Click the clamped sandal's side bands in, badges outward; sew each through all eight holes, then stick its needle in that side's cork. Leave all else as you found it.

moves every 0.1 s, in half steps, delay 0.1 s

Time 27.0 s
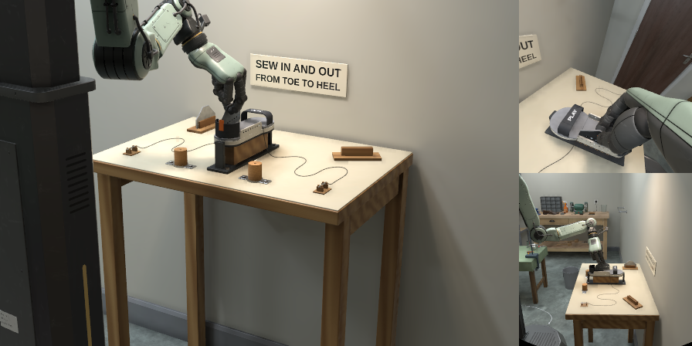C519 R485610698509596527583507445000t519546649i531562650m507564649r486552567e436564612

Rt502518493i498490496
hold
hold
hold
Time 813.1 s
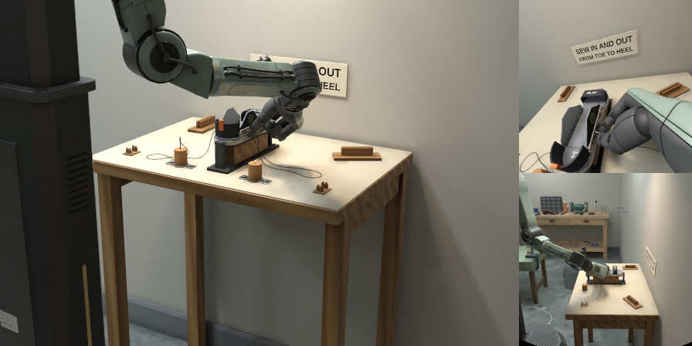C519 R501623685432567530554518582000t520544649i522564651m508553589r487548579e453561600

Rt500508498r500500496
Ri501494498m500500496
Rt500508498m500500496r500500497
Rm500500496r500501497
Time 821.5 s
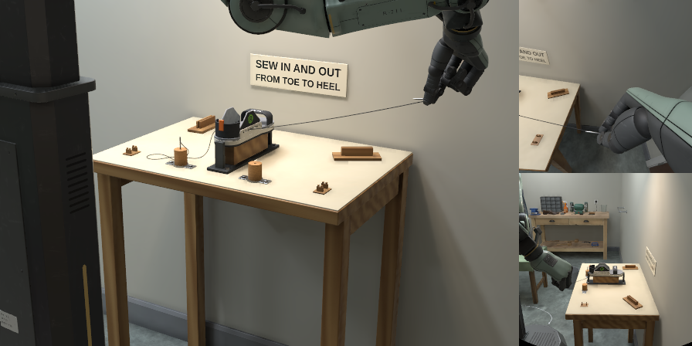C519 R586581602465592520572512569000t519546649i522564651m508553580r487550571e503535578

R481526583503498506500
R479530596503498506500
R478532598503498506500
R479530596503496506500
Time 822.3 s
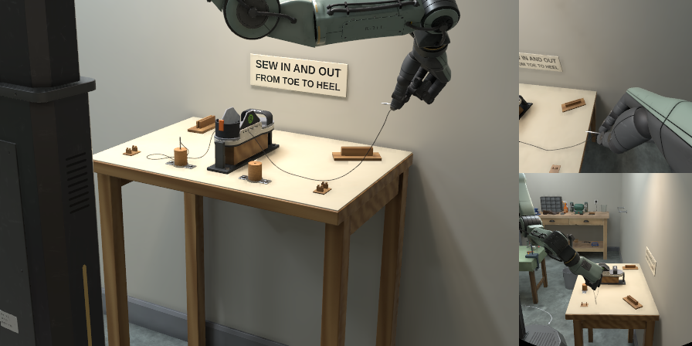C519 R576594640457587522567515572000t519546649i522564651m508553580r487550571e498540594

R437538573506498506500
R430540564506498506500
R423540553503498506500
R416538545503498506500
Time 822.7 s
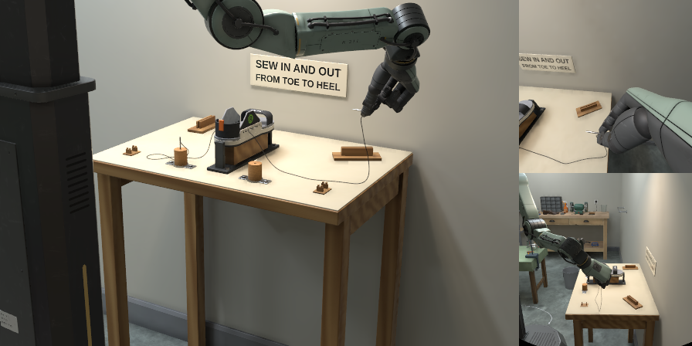C519 R564601655452585524565516574000t519546649i522564651m508553580r487550571e489546599

R413538539506498506500
R410538535504496505500
R410538535503496506500
R413538534503498506500
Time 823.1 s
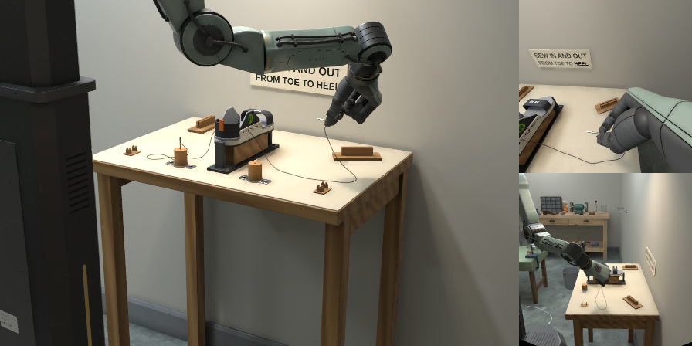C519 R545610664449582525563517575000t519546649i522564651m508553580r487550571e474554600

R416536532503498506500
R419532531504498505500
R425526529
R431522526501500503500
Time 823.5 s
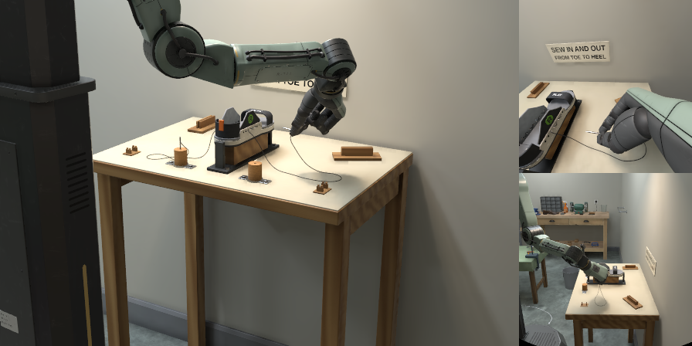C519 R523618672444579525561518577000t519546649i522564651m508553580r487550571e461559599

R435518526501500503500
R443516525
R456510522
R469504515
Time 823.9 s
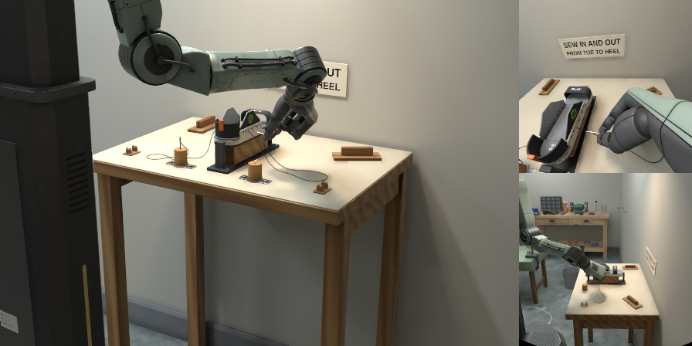C519 R509623678444578526561518577000t519546649i522564651m508553580r487550571e451562597

R486500508
hold
hold
R501500498
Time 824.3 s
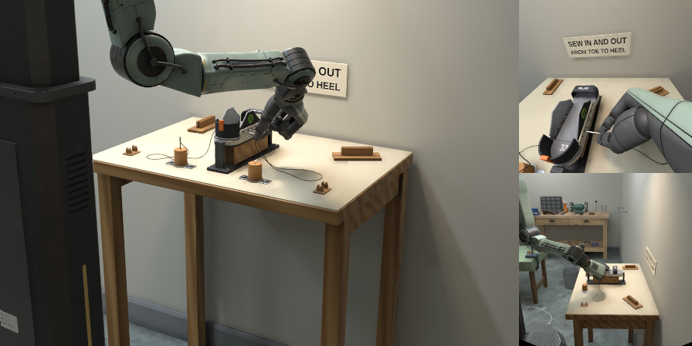C519 R505623680443578526561518577000t519546649i522564651m508553580r487550571e448563597

hold
hold
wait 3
R496500503
R493500505502502501500
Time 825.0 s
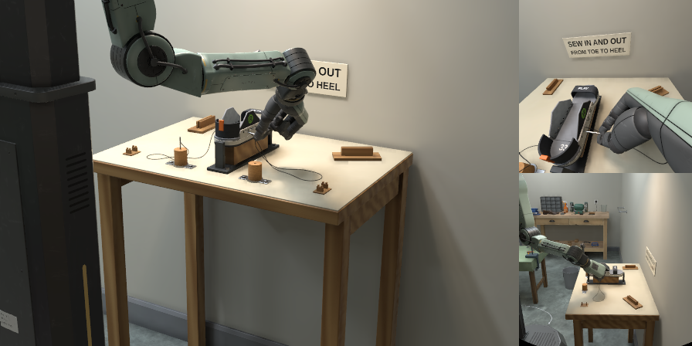C519 R505623680443578526561518577000t519546649i522564651m508553580r487550571e448563597

R491498504
hold
R497498501
hold
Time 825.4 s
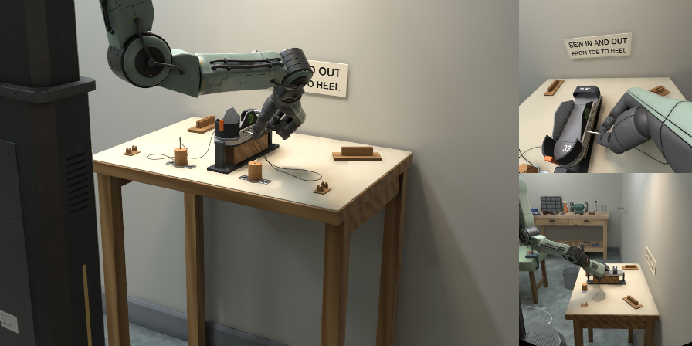C519 R503623681443578527561518577000t519546649i522564651m508553580r487550571e447563596

hold
hold
hold
R500500504499494502500
R497500510500488504500
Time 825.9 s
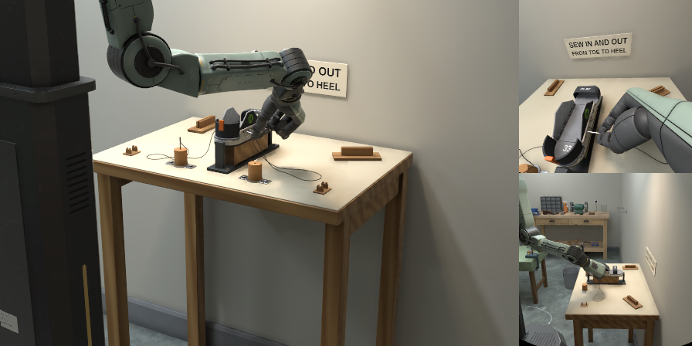C519 R503623681443578526561518577000t519546649i522564651m508553580r487550571e447563596

R494502511502486505500
R492502510501486507500
R494500511500486509500
R492500510500488509500
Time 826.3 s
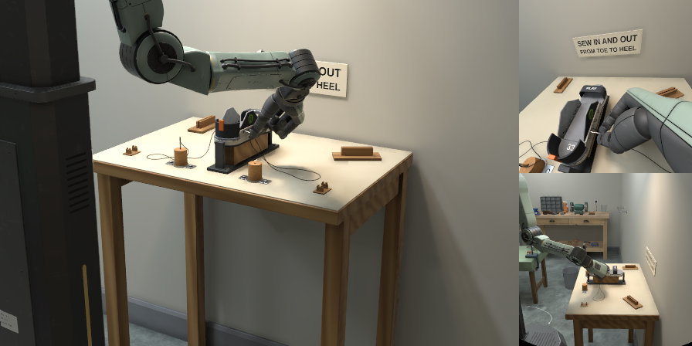C519 R501623683437575520551521583000t519546649i522564651m508553580r487550571e452562599

R494502506502492508500
R494502503504496509500
hold
hold
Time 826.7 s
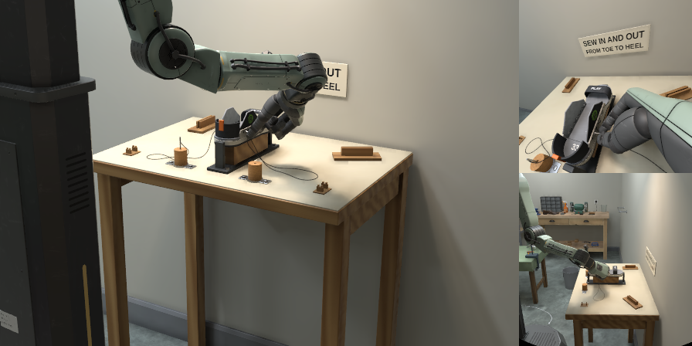C519 R500623684431570518545522586000t518546649i522563651m508553580r487550571e457560602

hold
hold
hold
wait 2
R497500501
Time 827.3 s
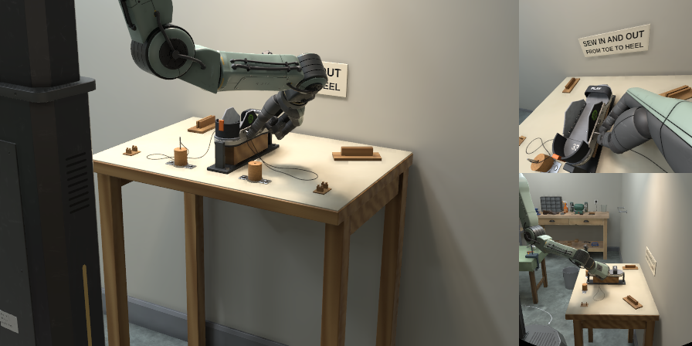C519 R500623684431570518545522586000t518546649i522564651m508553580r487550571e457560602

R497498501499500497500
R497498501497500496500
R497498501497500496500
hold
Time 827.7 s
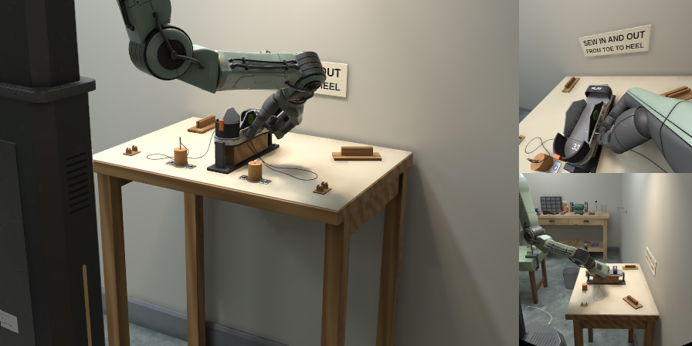C519 R500623684432571517546523586000t518546649i522564651m508553580r487550571e456560602

R499500502
hold
hold
hold
hold
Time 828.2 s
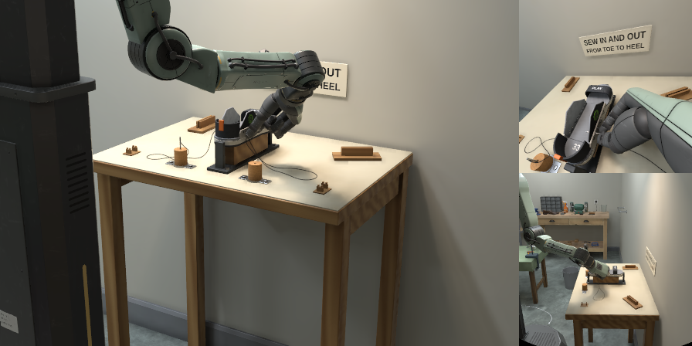C519 R499623684432572517546523586000t518546649i522563651m508553580r487550571e455560602

hold
hold
R498500499502504501500
R499500497503506504500
R499500497501504503500
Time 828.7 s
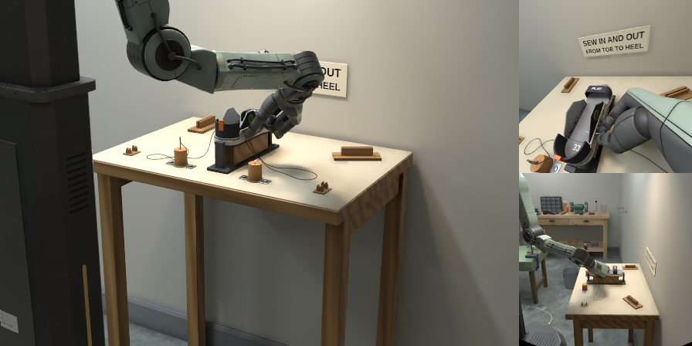C519 R499623684432571519547522585000t518546649i522563651m508553580r487550571e455561602

hold
hold
hold
hold
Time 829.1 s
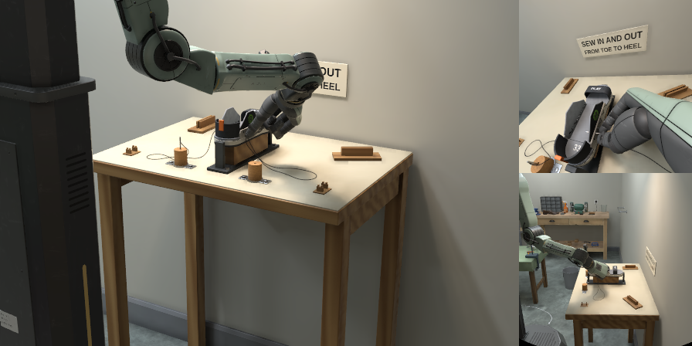C519 R499623684432571520548522585000t518546649i522563651m508553580r487550571e455561601

hold
hold
R500502500
hold
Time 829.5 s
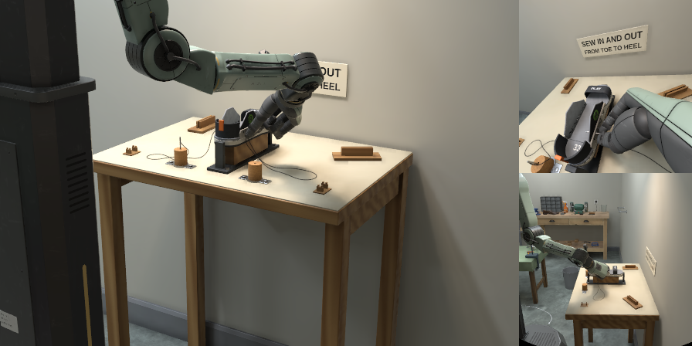C519 R499623684432571520548523585000t518546649i522563651m508553580r487550571e455561601

hold
Ri501493498
Rt502504499i501496499m500500502r500499502
Rt501500499i500502499m500499506r500499506
Rt501497500i499508501m499500507r500499507
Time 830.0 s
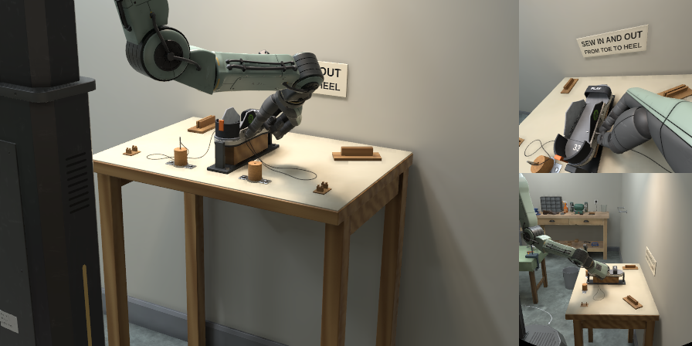C519 R499623684432571520548522585000t518546649i522564651m508553580r487550571e455561601

Ri498510501m499500507r500499506
Ri498512501m500500504
R500500500i498509500
Ri499508500r500500501
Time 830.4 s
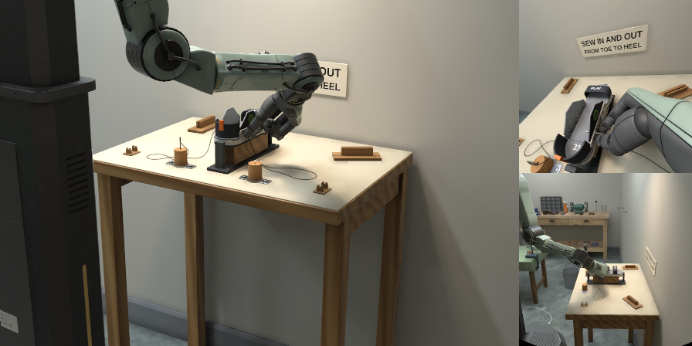C519 R499623684432571520548523585000t519543649i522566651m508552589r487548579e455561601

Ri499508499
Ri500501498
hold
Ri501497499
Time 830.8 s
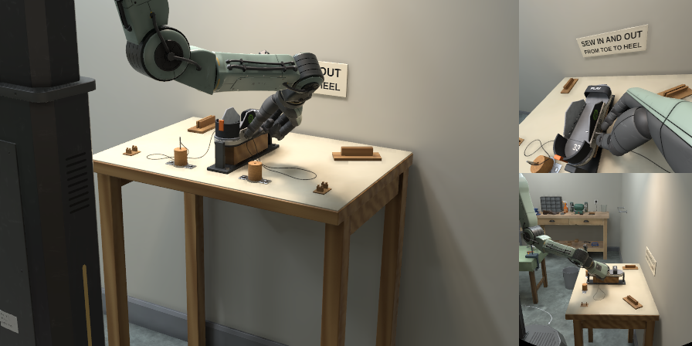C519 R499623684432571520548523585001t519543649i521574650m508552590r487548580e455561601

Ri500498501
Ri500498501
hold
Ri500499500
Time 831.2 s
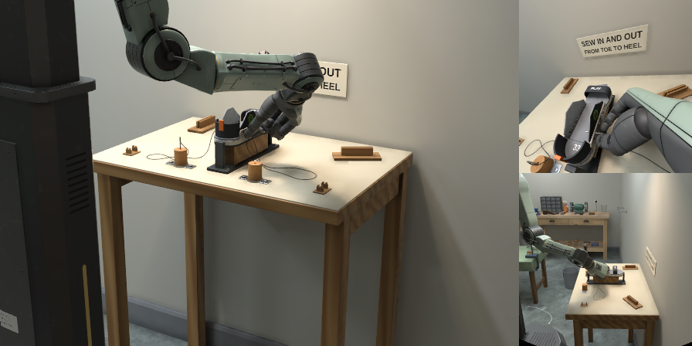C519 R499623684432571520548522585000t520543649i521570650m508552590r487548580e455561601

R500500500i500499500
R504496497
R508490498
R513488498
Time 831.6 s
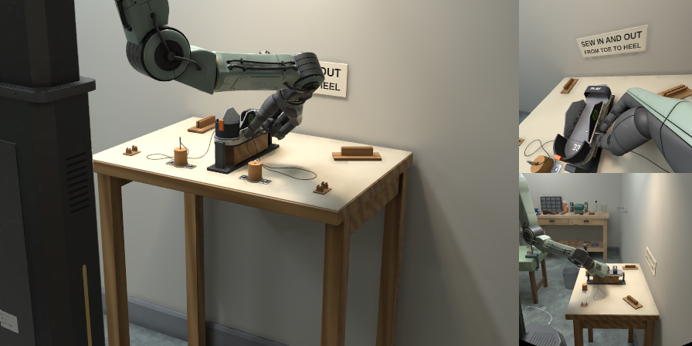C519 R500623684432571520548523585000t520543649i521569650m508552590r487548580e455561601

R511490497
R505494498
hold
hold
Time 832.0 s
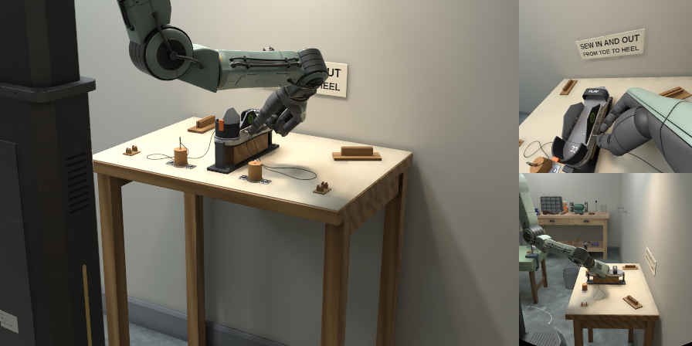C519 R502621683432571520548522585000t520543649i521569650m508552590r487548580e456560602

hold
R498492499496498486500
R496482498491496475500t500499500i500501500
R494476499491496470500
R493476501492496468500
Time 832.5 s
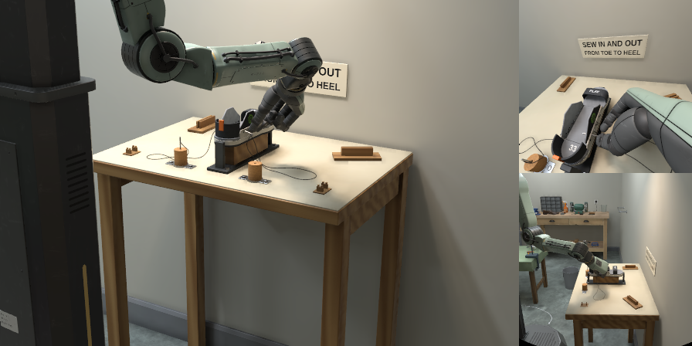C519 R502618683441579516549520585000t519543649i521569650m508552590r487548580e452561600

R494478499491494467500
R494478499491494467500
R493480501490494469500
R492480502490496469500
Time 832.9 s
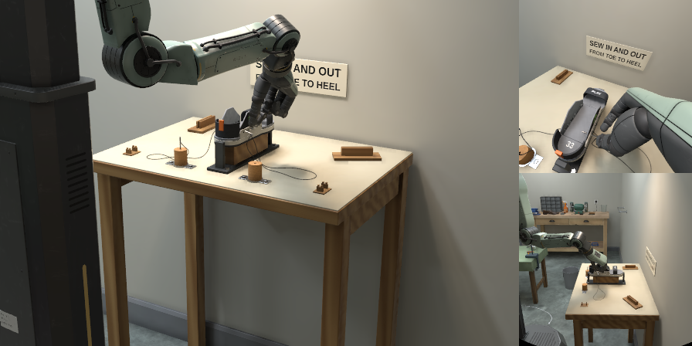C519 R501614682463592508550513586000t519542649i521570650m508552590r487548580e444563597

R489480503491496467500
R486480504491494467500
R485480506491494467500
R483482506490494469500
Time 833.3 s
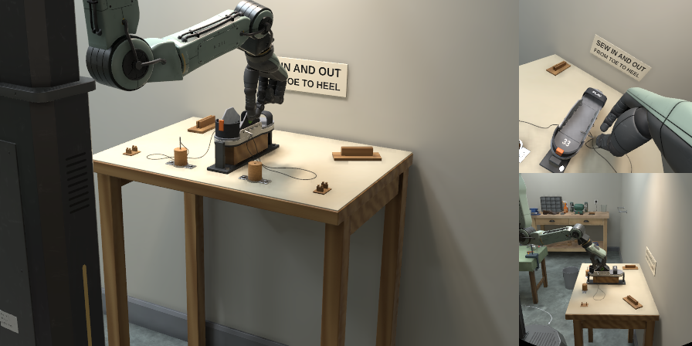C519 R500610683487599500549507587000t519542649i521570650m508552590r487548580e438564594

R478484511490494469500
R473486512490494469500
R474486513491496470500
R478486511492496473500
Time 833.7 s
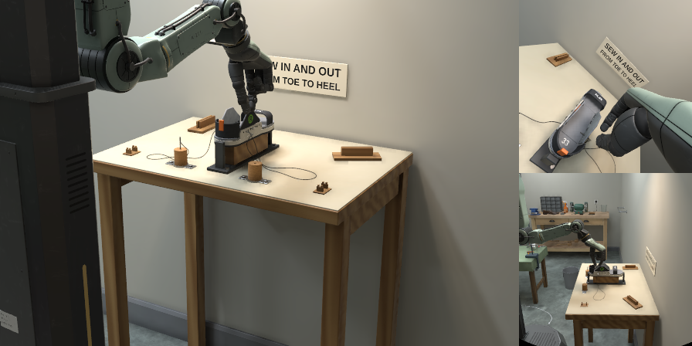C519 R496606685511599492547502588000t519542649i521570650m508552590r487548580e433564590

R487492507495496484500
R496498503
R500502500500500500500
hold
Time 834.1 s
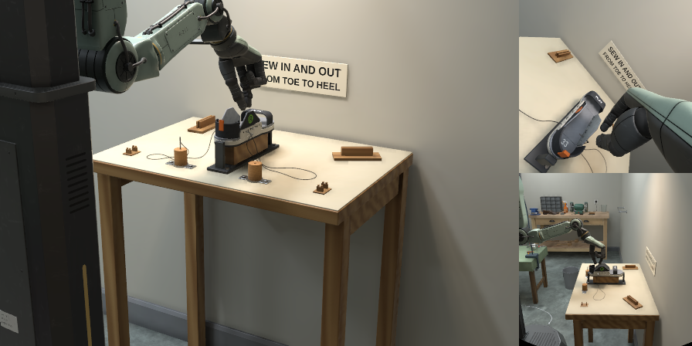C519 R494605686522597490545499589000t519542649i521570650m508552590r487548580e432564588

hold
hold
hold
hold
R479504509500498496500t500501500i500499500
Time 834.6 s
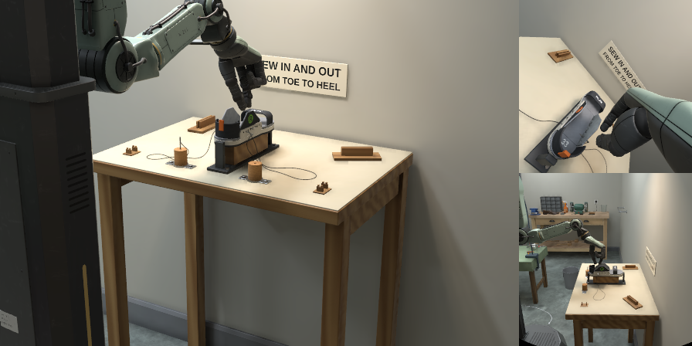C519 R494605686522597490545499589000t519542649i521570650m508552590r487548580e432564588

R459510516498498492500
R465528513498498492500
R484542505498498495500
R498548499
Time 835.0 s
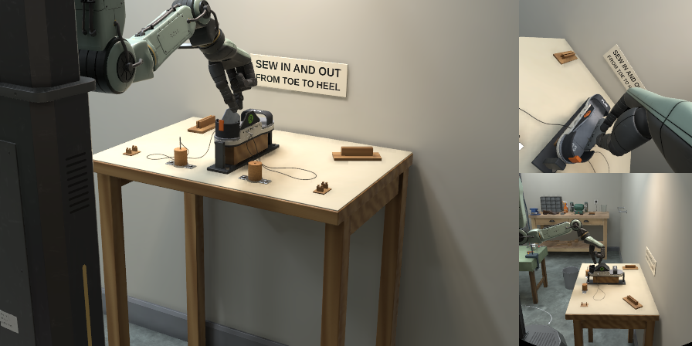C519 R488608688526596489544498590000t519543649i521569650m508552590r487548580e431564587

R508544498
R510536494
R507528495
R504518497
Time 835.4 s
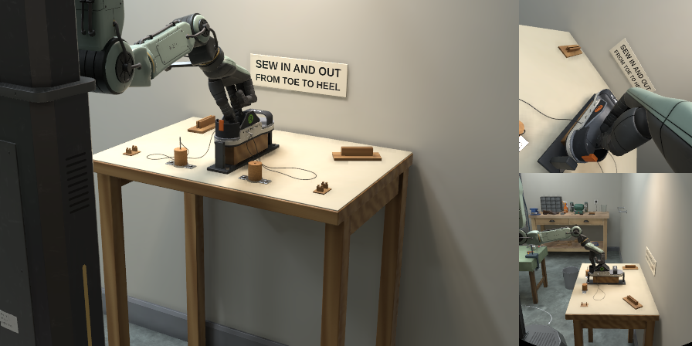C519 R489617688527596489544498590000t520543649i521569650m508552590r487548580e431564586

R501508498
R500504500
hold
Ri500501500
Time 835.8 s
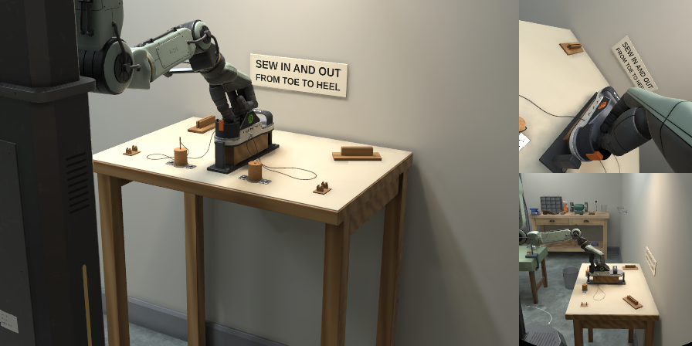C519 R489620687527596489544498590000t519543649i522569650m508552590r487548580e431564585

hold
hold
hold
hold
hold
R501502498
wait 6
R501500498
hold
hold
hold
R502502501
hold
R500502500
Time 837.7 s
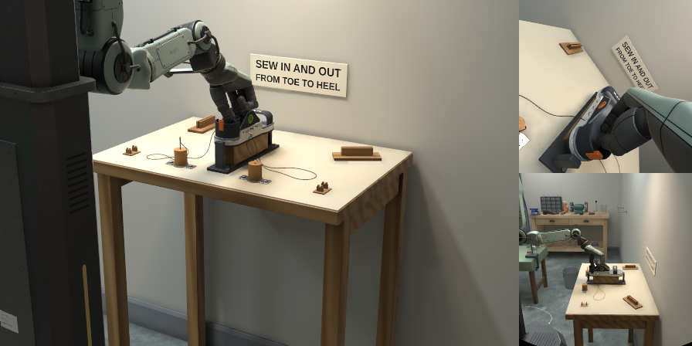C519 R490620687527596489543498590000t519543649i522569650m508552590r487548580e431564585

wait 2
Rt500504500i500497500
Rt500506500i500495500
hold
Rt500501500i501494500
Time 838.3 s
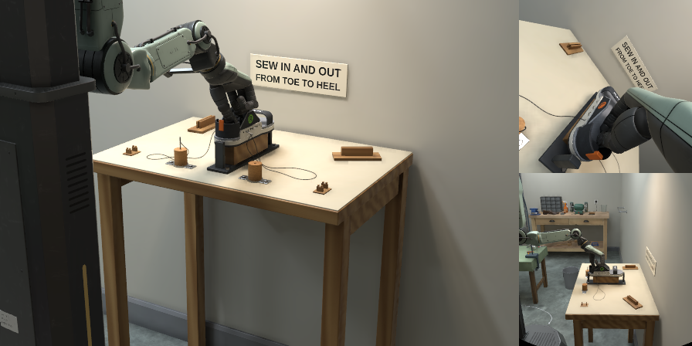C519 R490620687527596489543498590000t519547649i522568651m508552590r487548580e431564585

Rt500502499i500496499m500500499r500500499
Rt500504499i501496499m500500498r500500498
hold
Rm500500498r500500498
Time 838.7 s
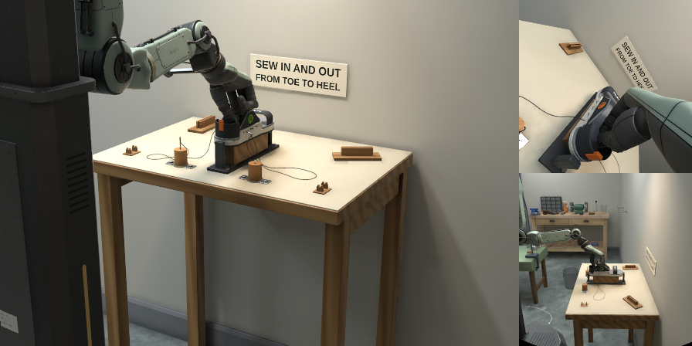C519 R490620687527596489543498590000t519548649i522566651m508552588r487548579e431564585

hold
Ri501496499
R500502500m500500499
R499500502
R496500503500502500500
R495500504500504500500
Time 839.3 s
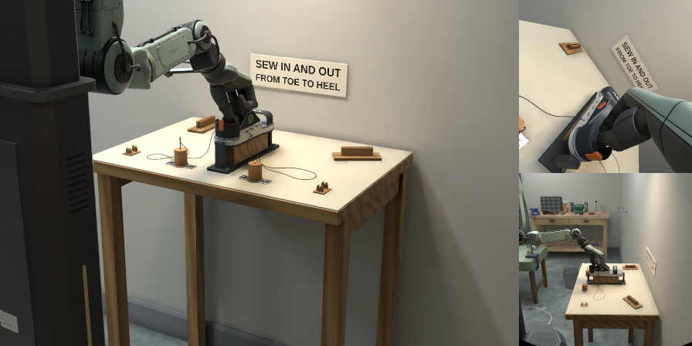C519 R490620687527596489544498590000t519548649i522566651m508552586r487548577e431564585

R495500504500504500500
R493498505502506501500
R493498505502512501500
R493498508502514501500
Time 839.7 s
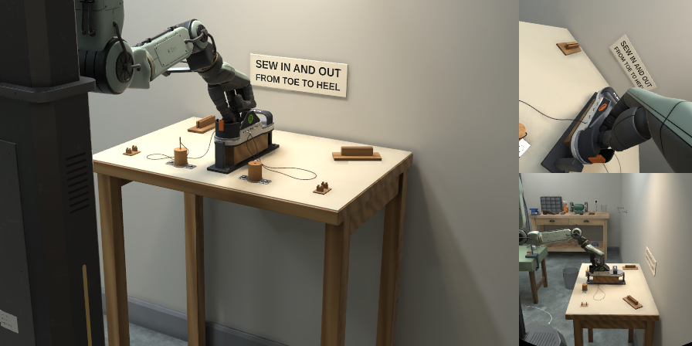C519 R488620688526596488548497588000t519548649i522566651m508552586r487548577e431564586

R492498510504514502500
R493496508504514505500
R494496506505514507500
R494494506504512505500
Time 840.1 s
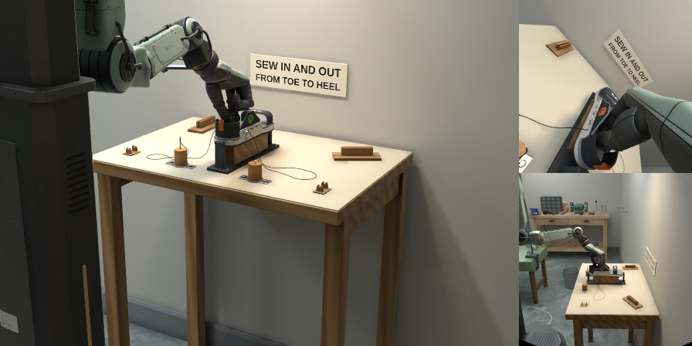C519 R487619690522597488558497582000t519548649i522566651m508552586r487548577e432564588

R497494505504510505500
R498494504504506505500
R499494502504504505500
R499494502504504505500
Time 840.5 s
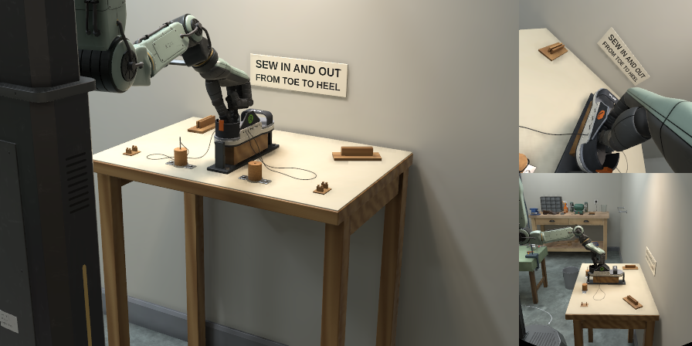C519 R486618691518598490563496578000t519548649i522566651m508552586r487548577e432564589

R499494502504504505500
R498496504503502504500
hold
R500500500
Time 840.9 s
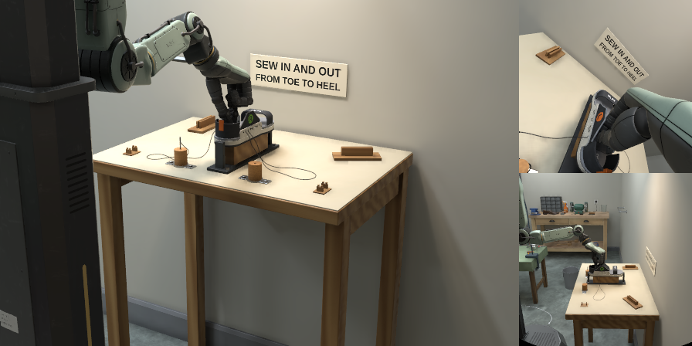C519 R485617691515599492565496576000t519548649i522566651m508552586r487548577e432564589

hold
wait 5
R498498499502500501500
R496498498501500503500
R496500495
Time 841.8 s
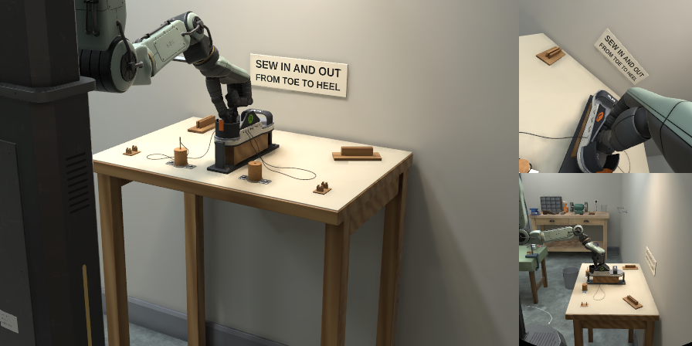C519 R485617691514599493565496576000t519548649i522566651m508552586r487548577e432564588

R495500493499500502500
R496500491
R496500491497500501500
R495500493
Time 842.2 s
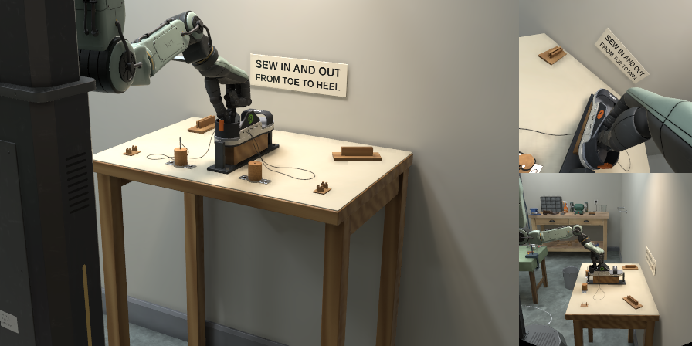C519 R484617689513599492565498576000t519548649i522566651m508552586r487548577e432564587

R496500495
hold
R501500503
R503500504
